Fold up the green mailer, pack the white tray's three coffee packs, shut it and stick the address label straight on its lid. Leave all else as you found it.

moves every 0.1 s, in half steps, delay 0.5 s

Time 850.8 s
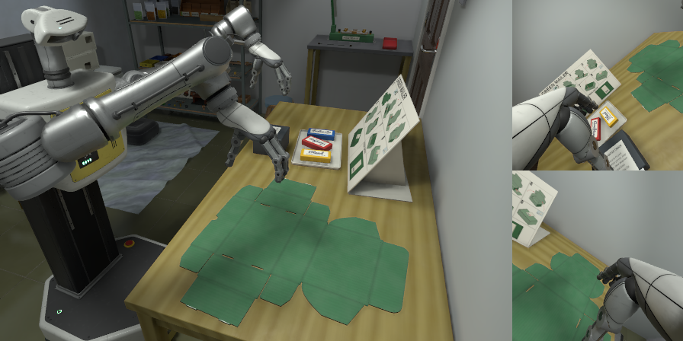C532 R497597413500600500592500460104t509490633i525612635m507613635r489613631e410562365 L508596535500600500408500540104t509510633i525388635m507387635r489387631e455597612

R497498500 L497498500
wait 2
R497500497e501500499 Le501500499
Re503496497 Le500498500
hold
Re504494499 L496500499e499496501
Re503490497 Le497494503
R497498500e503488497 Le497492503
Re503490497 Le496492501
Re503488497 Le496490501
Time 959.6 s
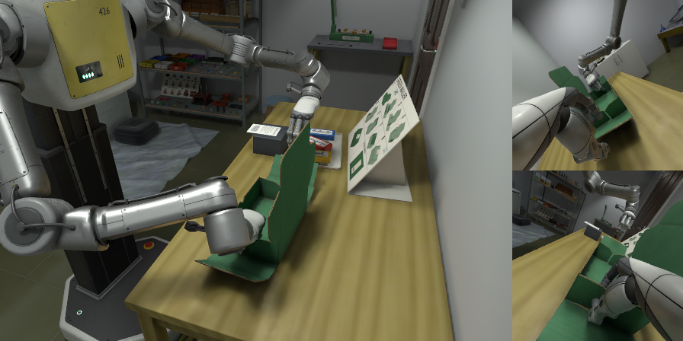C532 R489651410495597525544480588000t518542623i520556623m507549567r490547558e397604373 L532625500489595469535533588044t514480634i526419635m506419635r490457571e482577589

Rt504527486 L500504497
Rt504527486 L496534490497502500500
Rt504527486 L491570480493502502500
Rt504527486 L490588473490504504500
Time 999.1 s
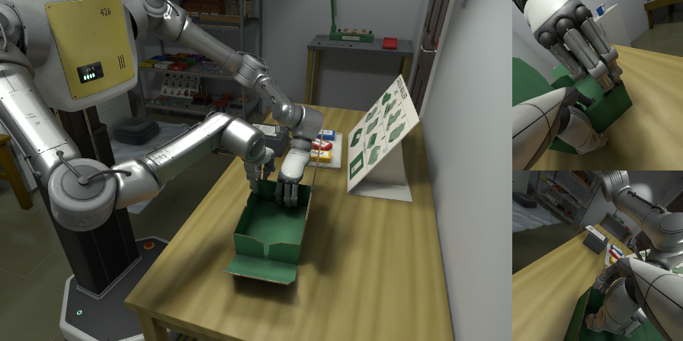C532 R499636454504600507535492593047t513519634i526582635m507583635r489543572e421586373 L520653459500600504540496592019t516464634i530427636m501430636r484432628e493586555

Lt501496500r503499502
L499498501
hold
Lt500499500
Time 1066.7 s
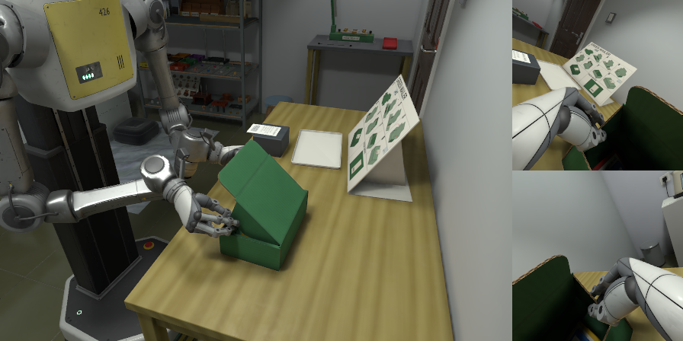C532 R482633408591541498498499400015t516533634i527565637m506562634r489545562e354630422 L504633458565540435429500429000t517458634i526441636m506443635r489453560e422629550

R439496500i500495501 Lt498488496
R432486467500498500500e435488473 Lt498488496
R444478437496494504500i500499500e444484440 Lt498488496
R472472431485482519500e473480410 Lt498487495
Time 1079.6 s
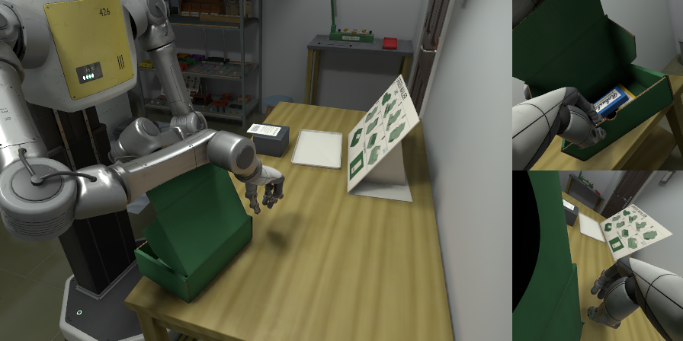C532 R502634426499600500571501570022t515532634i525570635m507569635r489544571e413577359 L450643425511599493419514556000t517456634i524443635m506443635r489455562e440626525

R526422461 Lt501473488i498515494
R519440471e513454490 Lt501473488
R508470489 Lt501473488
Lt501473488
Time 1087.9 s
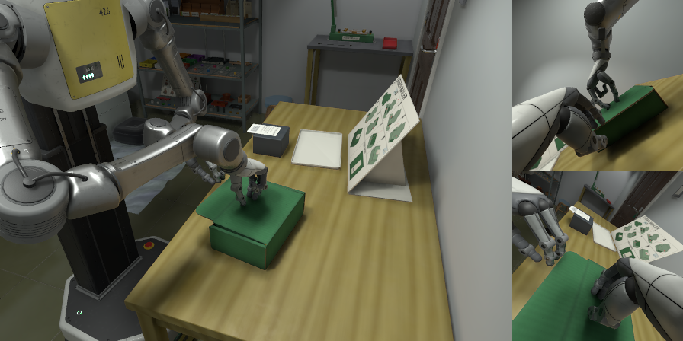C532 R491635434500600500563500577022t516532634i526570635m507569635r489544571e410578357 L467634459550582472428557540020t516467634i526432636m507430636r489457571e435622569

L522492485510500515500
L504494496503500506500
Ri500500501
hold
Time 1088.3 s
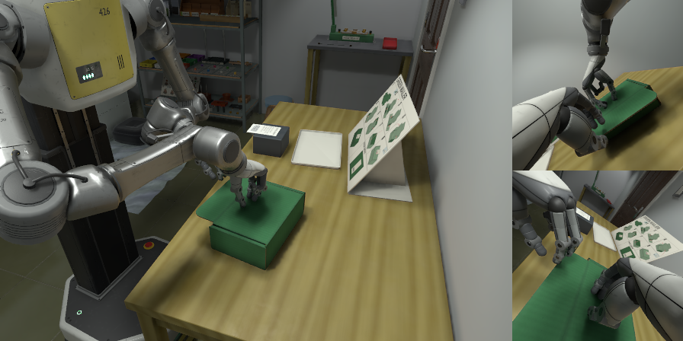C532 R491635434500600500563500578022t516532634i526570636m507569635r489544571e410578358 L472631456529594483418534546020t516467634i526432636m507431635r489457571e440624558

L496502496t500498500i499503500m500502500
R503494500 L480520469503498506500t501495500i499506500m500506500
R511488494i500500499 L468534447506496508500t501495500
R543482475503502506500 L475524459t501493498i500505498m500504498r500500499
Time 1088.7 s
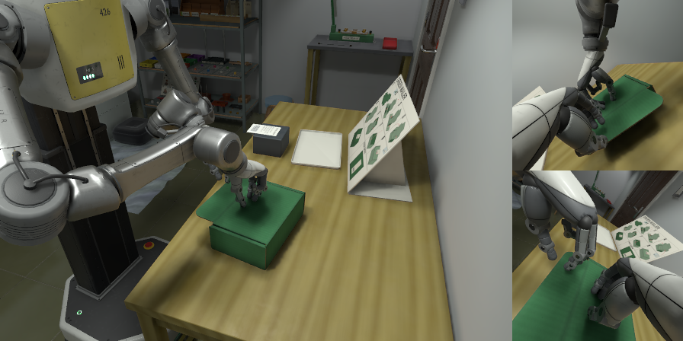C532 R491635434500600500563500578022t516532634i526571636m507569635r489544571e410578357 L474630454522597487416525548020t516467634i526432636m507431636r489457571e444624553

R577482455504502510500 L488508486501500501500t500499500i500501500m500501500r500499500e503500486
R598492448507502515500 Lt500500501r500499500
R595506448512504520500 Lt500501501i500498501r500500501
R566520464509502514500i500499500 L500502503
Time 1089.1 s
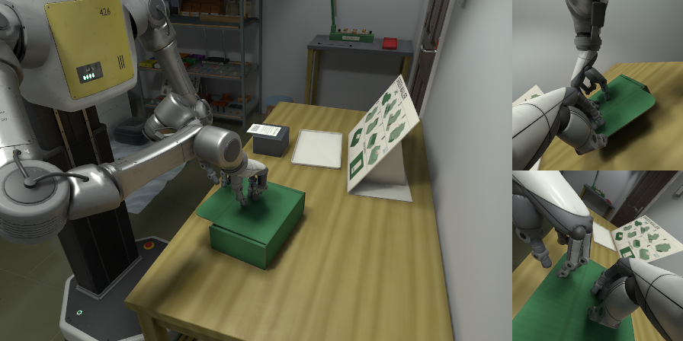C532 R493634433500600500563500577022t516532634i526570636m507569635r489544571e411577357 L471634448519598490415522547011t516463634i525437636m507436636r489457571e441626545

R532528481504502507500 L499506501i501499500
R510518493 L496528501499500499500
Ri500501500 L496554501497500497500
Rt500499501 L501562499496500493500i500500499
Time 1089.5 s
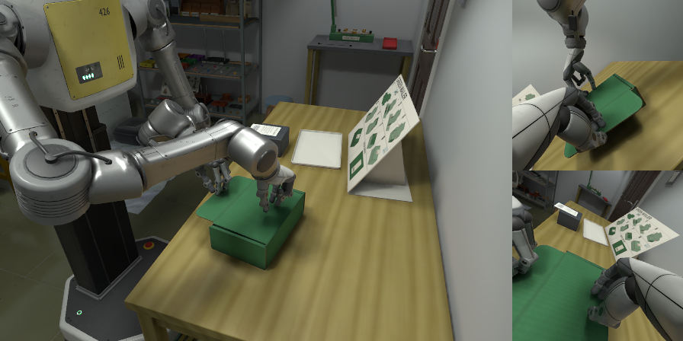C532 R511633423488599506564503576022t516532634i526570635m507569635r489544571e424569363 L470636446518598491414521547008t516462635i525438636m507437635r489456571e441626544

L506558497494500489500i500501499e498498525
Ri499501501 L507540498494500489500i500499500
L501520501493500487500i500498501
R496512499 L483514512487500476500
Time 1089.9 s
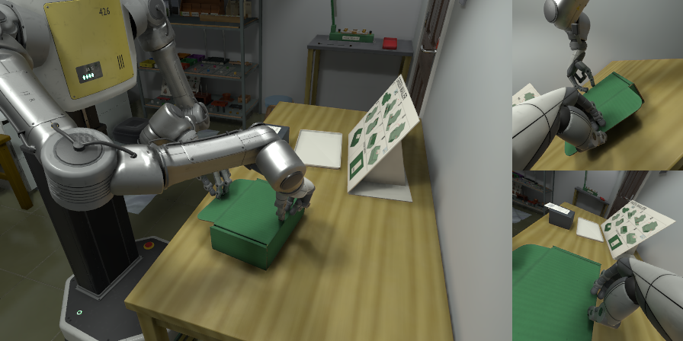C532 R516636420485598509565503576021t516532634i526569635m507569635r489544571e428569367 L469641446520597489415522547008t517461634i526436636m507437636r489456572e439626547

Rt500498500 L466514520481500465500i500497501
R494512500 L461512523478502459500m500498501e475496546
Ri500502500 L464510520477502461500i500500501e488494536
L476506510484502476500i500501500
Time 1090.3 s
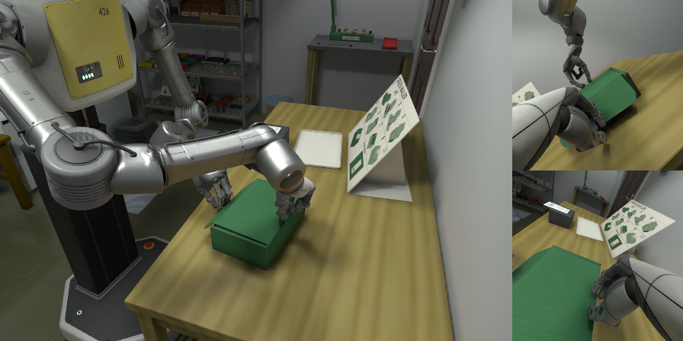C532 R516636420485599508565503576021t516532634i525569635m507569635r489544571e428569367 L470649446529595485417532545006t517461634i526439634m507439635r489456572e438626551

Rt500499501 L492502503494502492500
Ri501503501
hold
Lm500501500
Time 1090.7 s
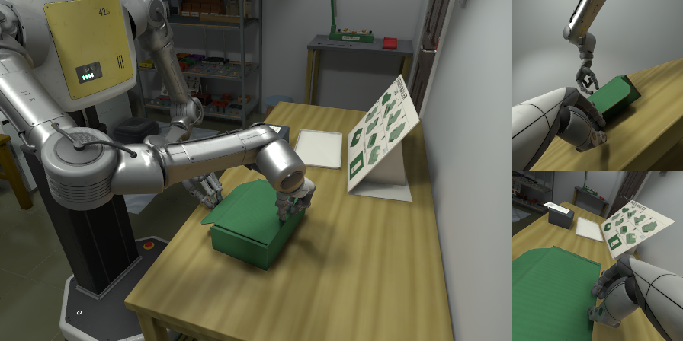C532 R516636420485599509565503576021t515531634i525568635m507569635r489544571e428569367 L464651449553580471430561538008t517461634i526436636m507437636r489456572e432625560

hold
R496512499t500497500 L507498496499500496500
Ri501503501 L521498490494500489500
R499510499 L528496485493500487500
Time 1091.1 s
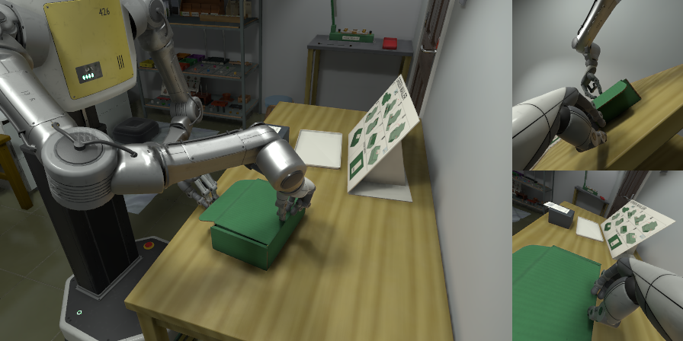C532 R516636420485599508565503576021t516532634i525569635m507569635r489544571e428569367 L463651450556577469433564537008t517461634i526437635m507437636r489456572e432625561

R499510499 L529492484
R497510500t500498501i500504501 L529482484501500501500m500496501
R496510501 L531472485504500507500
R494510503 L532466484504500510500m500491503
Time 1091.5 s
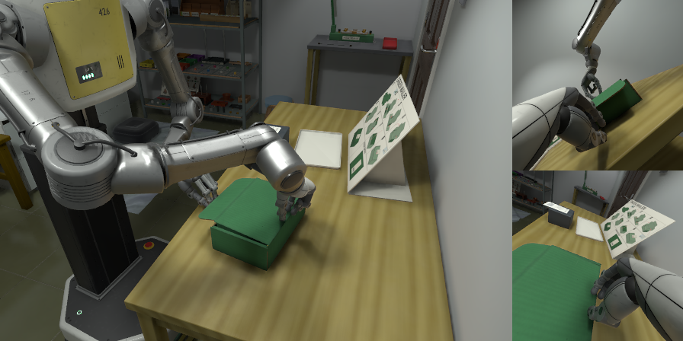C532 R516636420485599508565503576021t515532634i526569635m507569635r489544571e428569367 L465651449559574468435567536007t517461634i526437635m507438636r489456572e433625560

R494512503i501504501 L531464483506500511500m501489503
L529464484507500513500m501489503e522498477
L529464484507500513500m501490503
L524470487506500511500m501491503
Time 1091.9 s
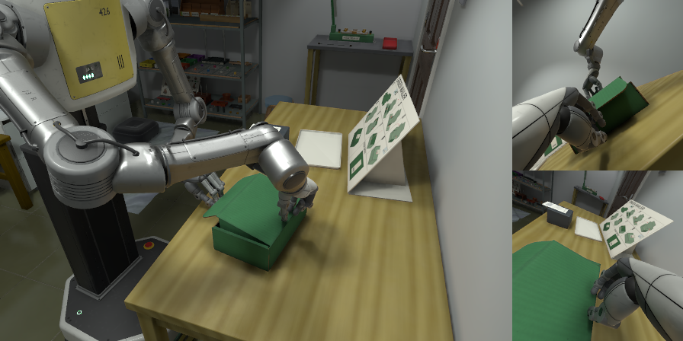C532 R518635419486599508565503576022t515532634i525569635m507569635r489544571e429569368 L471647445560573467436568536004t517461634i526437635m506444633r489456572e436625558

Ri501505502
Ri501506502
hold
Ri501506502
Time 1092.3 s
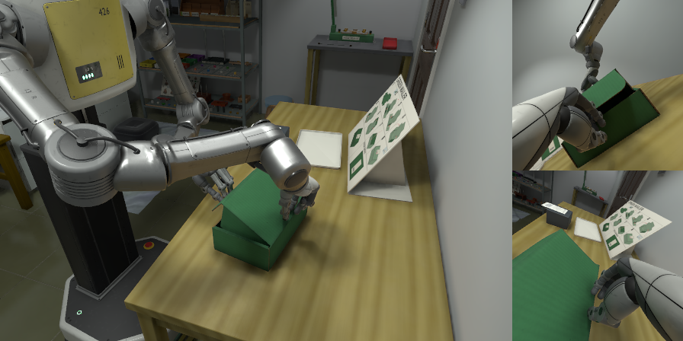C532 R518634419486599509565503576022t515531635i525568635m507569635r489544571e430568368 L477640442554579471431561538007t517461634i526437635m507438634r489456572e440625554

L506496497503500503500t499503500i500498500m500493501
Rt500500501 L518496490507500513500t499507500i500494500m500489501
Rt500501500i502507502 L528494485512500522500t499509500i500492500m500485501
L528494485515502525500m500486500
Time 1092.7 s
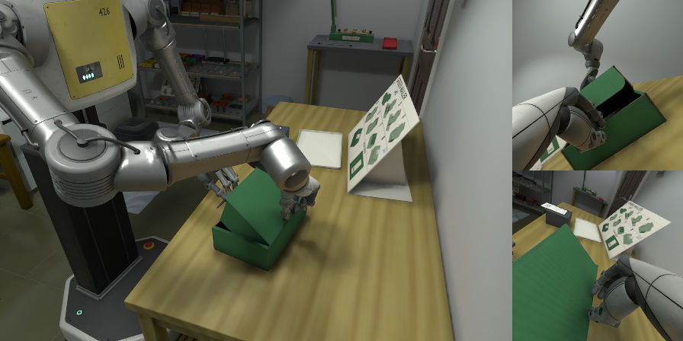C532 R519634419486599509565502576023t515530635i525569635m507569635r489544571e430568368 L478638442551581472429559539008t517461634i526437635m507435636r489456572e441625552

L522498488513502521500
Ri501503500 L511508494509500517500
Ri501501500 L501516499504500510500m499499500e511498491
L499520501m499502500
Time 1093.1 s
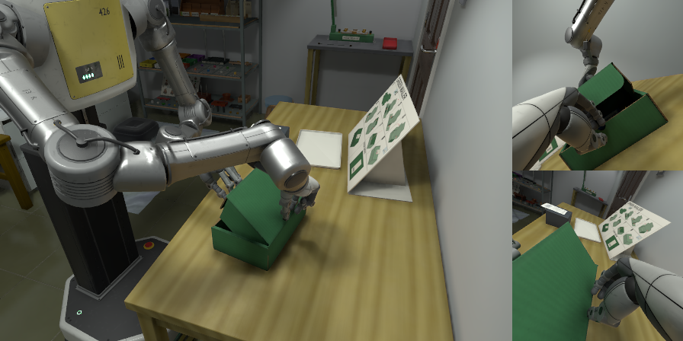C532 R518634419486599509565502576023t515531635i525570636m507569635r489544571e429569368 L481638440544586476424551541021t516467634i526432635m507428636r489456572e442625549

R496498501i500499500 L497518503501500501500m500503500
R504474496 L497510503m500504500
R500450497497506500500i500498499e503468486 Lm500504500
R469440515493522499500i500497499e477466458 Lm500503500
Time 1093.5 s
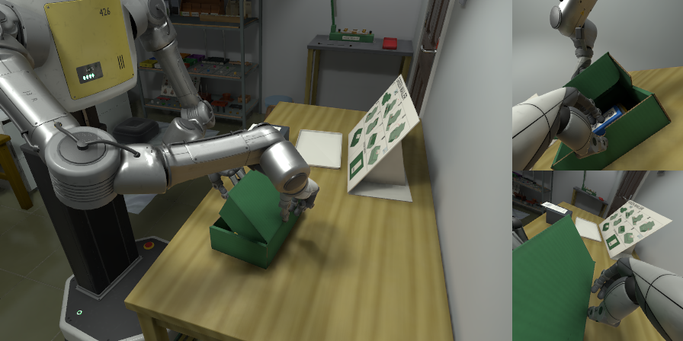C532 R518635419486599509565503576024t515532635i526574636m507569635r489544571e429569368 L484640438534592481419538545030t515471634i526429635m507420636r489456572e445625545

R441450532491528497500i499498499 Lm500503500
R436482538496520496500i499498500
R450506529499510496500
R473510516
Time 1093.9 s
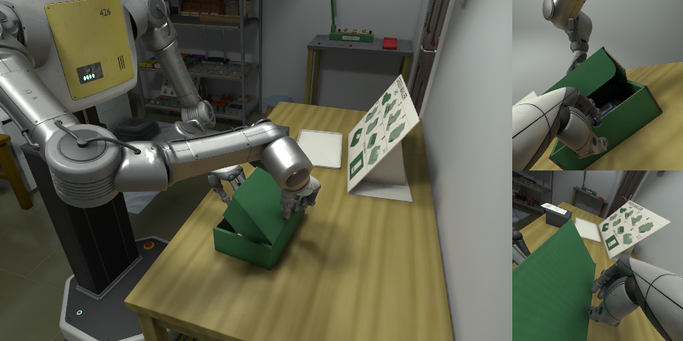C532 R519630419485599508567504575023t515532635i526572636m507569635r489544571e429566366 L484643439533593482419538545028t515471634i526428636m506425635r489456572e445625546

hold
Lt500497500
Rt500499500 Lt501497499
Lt501496499
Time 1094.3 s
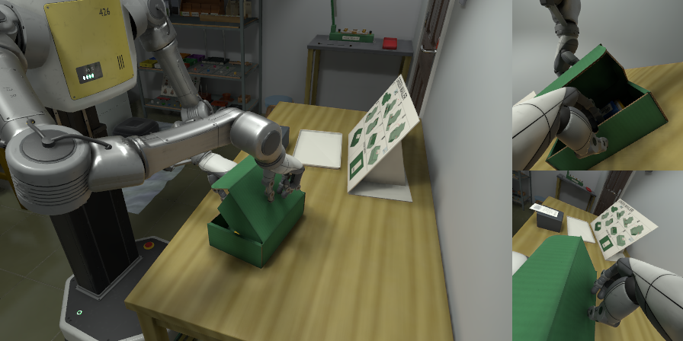C532 R508625425490599506577504563022t515532635i525570636m507569635r489544571e421565358 L483642439533593482419538545027t515472635i526429635m506428635r489456572e445625546

R501500501497492494500t500499500 Lt500498500i500503500m500503500
R508500497491478483500t500499500 Lt500499500i500505500m500505500
R514500491490474479500t500500499 L497496506494502492500i500505500m500505500
R513502490496484487500 L492488517485508475500i500505500m500505500
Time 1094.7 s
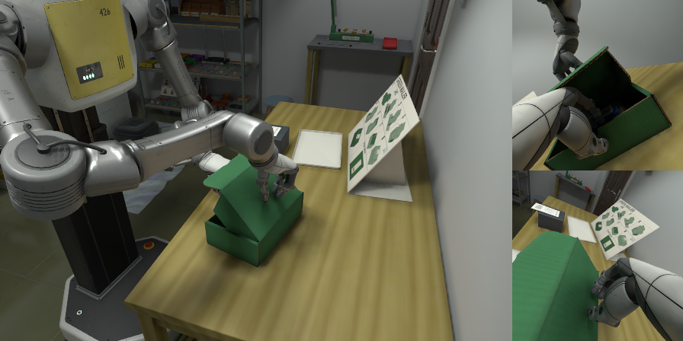C532 R507625425489599506577504563021t515532635i525569636m507569635r489544571e420566358 L483642439533593482419538545028t515472635i526429635m506428635r489456572e445625546

R510506493 L486484523478510465500t500496499i500501499m500501499r500500499
R510506496t500500501 L479486522480506466500t501487497i499505498m500504498r500500498e489492551
R510504496 L469490523485504475500t500497500i500502500m500502500r500500499e486496537
L457492528t500498501r500500501e476500533
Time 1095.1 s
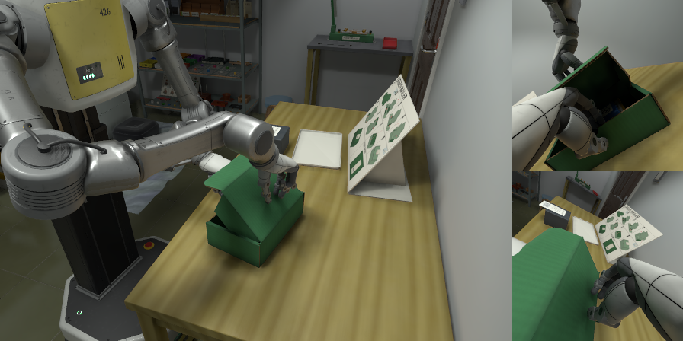C532 R509625424499600500569501573022t515531634i525569636m507569635r489544571e420565358 L483642439535592480420540545022t515472634i526433635m506433635r489456572e445625547

L445490533499500499500t500500501r500500501e469502532
L440488536501500504500t500497500e467500529
L451490530503500506500t500494498i499503499m500503499r500500499e471500522
L475494515t501485496i499508498m500508497r500500497e486500509
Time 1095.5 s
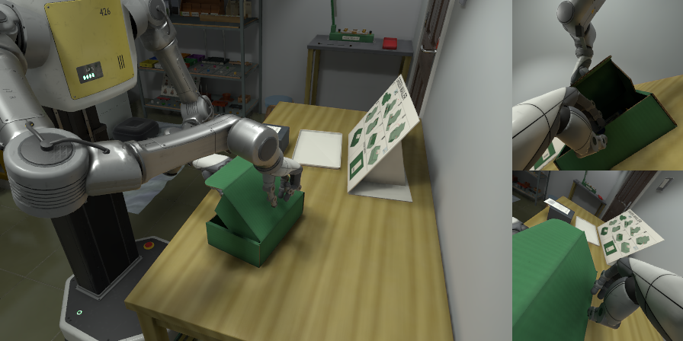C532 R512627423500600500567500574022t515531634i525569636m507569635r489544571e421565359 L480638443554578467435563542010t516463633i525438634m506437634r489456570e442623558

Lt500500501i500499501m500500501r500500501
L500500500t499500500i500499500m500499500r500500501
Lt499506502i501496501m500496502
hold
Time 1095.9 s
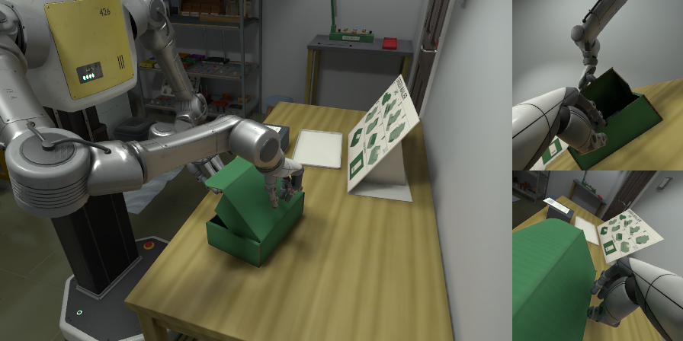C532 R512627422500600500567500574022t515531635i525569636m507569635r489544571e421565359 L468636450552579467434562542008t517462634i525438635m506438635r489456571e434624564

hold
R497498500 L496500501
R496498499
hold
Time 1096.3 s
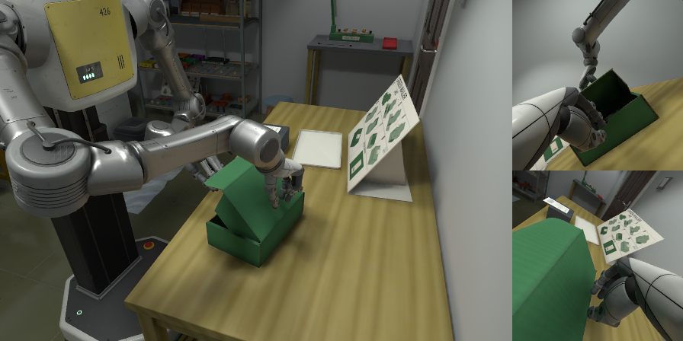C532 R512627422500600500567500574022t515531635i525569636m507569635r489544571e421565359 L468636451552579467434561542003t517459633i525439635m506439635r489456571e434624565

hold
hold
R496504504 L506470497507498510500
R494510506 L513442493512498520500e512510459
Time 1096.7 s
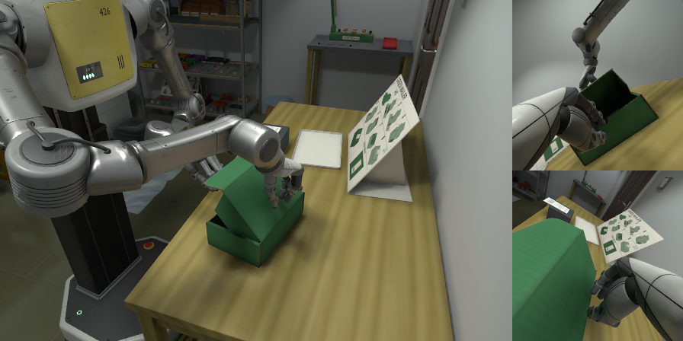C532 R512627422500600500567500574022t515531635i525569636m507569635r489544571e421565358 L467636451552579467433561542007t517461634i526438635m506438636r489456571e434624565

R492512506500498500500 L513432490515500522500e522510443
R492512506 L510438490513500521500e522510437
R490510507 L503472497509500514500
R489510509 L493510504
R486512509i501501500 L489530509m500498500
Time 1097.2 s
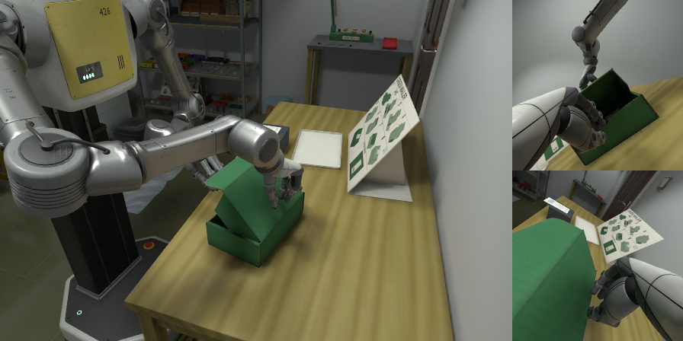C532 R511628423500600500567500574022t515531635i525569636m507569635r489544571e421566359 L469632450548583470430556544007t517461634i526438635m506438636r489456571e435625561

R487512507i501502500 L487538510m501497500
R490512504i501503501 L489540509
R493512504 L490536504m501497501
Ri501504501 L494522503m500497501e500498508
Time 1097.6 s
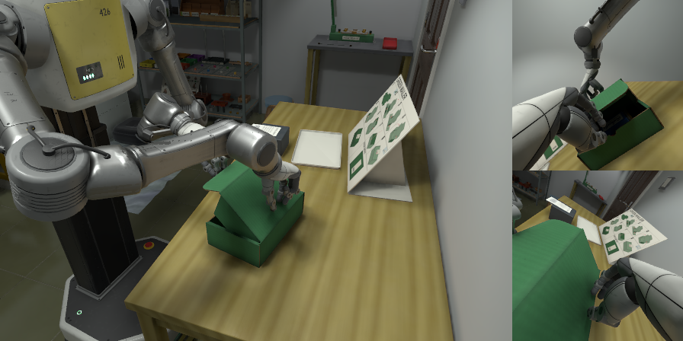C532 R510630423500600500567499575021t515531635i525568635m507569635r489544571e420567359 L470624449536590477424543548007t517461634i526438635m506439635r489456571e436626553

Ri501504501 Lm500497501e507498501
Ri501504501 Lm499500500
Lm500501500
hold
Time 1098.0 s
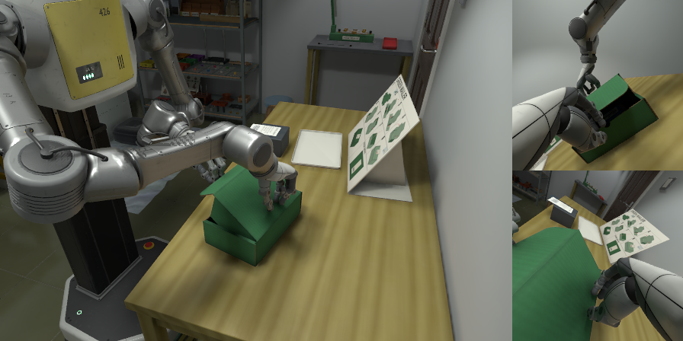C532 R509631425500600500567499575021t515531635i525568635m507569635r489544571e419569359 L467633451537590477424544548007t517462634i526438635m507439635r489456571e432626558

Ri500504501
hold
L500498500
hold
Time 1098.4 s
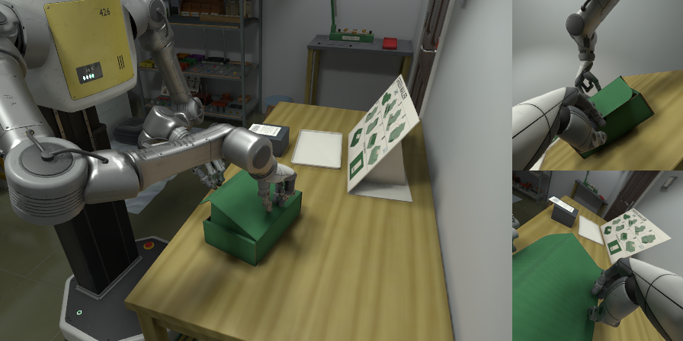C532 R508632425500600500567500575022t515531635i526569635m507569635r489544571e419569359 L467634451537590477424543548008t517462634i526438635m507436635r489456571e433626559

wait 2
R496500501500502500500i501504501 L499512504494500489500
R494500500 L499524504488502480500
R496498501499502499500i501503501 L508520497490502485500
R499498501 L520506488496502493500
R501498499i500501501 L528500483e527496487
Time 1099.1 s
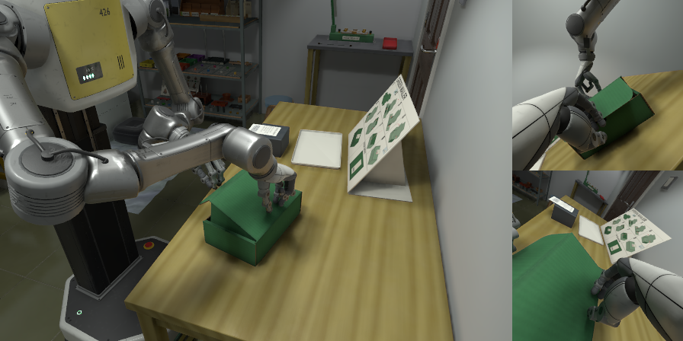C532 R508632425500600500567500575022t515531635i525570635m507569635r489544571e419569359 L467634451537590477424543548008t517462634i526438635m507437635r489456571e433626559

Ri500500501 L529498481e528496483
R500498500i500499500 L528496483500500503500e525498480
Ri500498499 L522496485503500506500i500499500
R497500500499500501500i500498499 L518496487504500507500
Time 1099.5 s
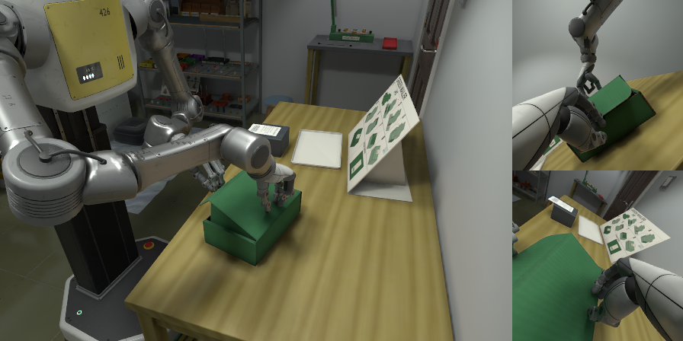C532 R508632425501600500568500574023t515531635i526572636m507569635r489544571e419569358 L469638450546584471429554546008t517462634i526438635m507438635r489456571e433625562

Ri500498499 L515496490504500507500m500497501
Ri500498499 Lm500496501
Ri500497499 L501498499501500501500m500495502
hold
